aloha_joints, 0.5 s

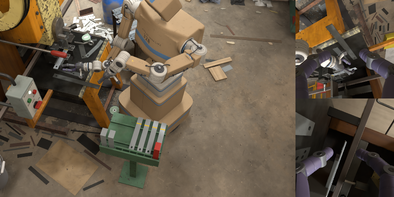R joints 20 3 -23 64 61 -6 -1, 541 -420 32, 74 -67 -8, 25 17 95, 36, tips 0 -27 146, 0 26 147. L joints 99 -3 -82 66 -71 1 -15, 461 -66 175, 13 -46 -88, 99 11 9, 46, tips 0 32 146, 0 -31 147. Torso joints 321. Base. Camera 1111 885 1655, -42 -37 -83, -71 70 5
[1.722, -0.059, -1.428, 1.160, -1.239, 0.024, -0.254, 0.37, 0.000, 0.032, 0.146, 0.000, -0.031, 0.147, 0.351, 0.047, -0.393, 1.113, 1.065, -0.097, -0.017, 0.29, 0.000, -0.027, 0.146, 0.000, 0.026, 0.147, 0.321, 0.000, 0.000, 0.000]

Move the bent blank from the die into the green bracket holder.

[1.722, -0.060, -1.428, 1.159, -1.239, 0.025, -0.254, 0.37, 0.000, 0.032, 0.145, 0.000, -0.031, 0.147, 0.350, 0.052, -0.389, 1.120, 1.058, -0.108, -0.018, 0.29, 0.000, -0.028, 0.146, 0.000, 0.026, 0.147, 0.321, 0.000, 0.000, 0.000]
